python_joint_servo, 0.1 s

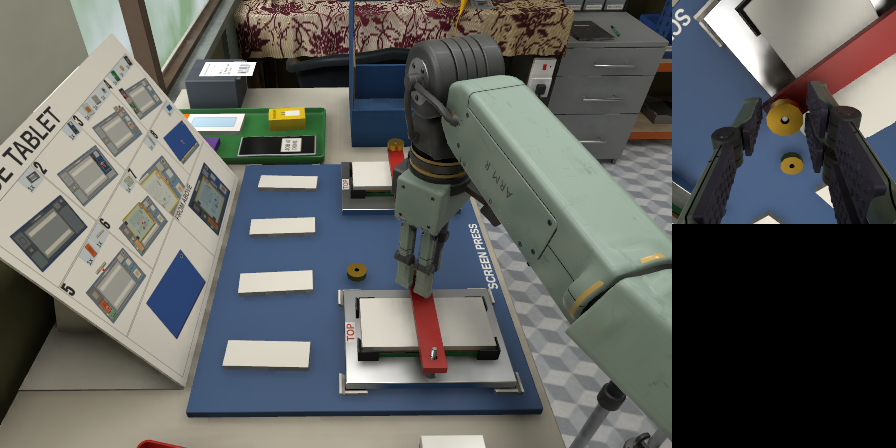R joints -39 94 74 125 77 100 146, 572 -155 900, 0 0 -100, 81 59 0, 34. Torso joints 618. Camera 792 234 1333, -20 -74 -64, -96 27 -1
arm.servo_j([-0.675, 1.647, 1.295, 2.184, 1.347, 1.748, 2.541])
arm.gripper.move(0.034)
torso.move(0.618)

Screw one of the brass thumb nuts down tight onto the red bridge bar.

arm.servo_j([-0.683, 1.702, 1.322, 2.184, 1.321, 1.695, 2.003])
arm.gripper.move(0.040)
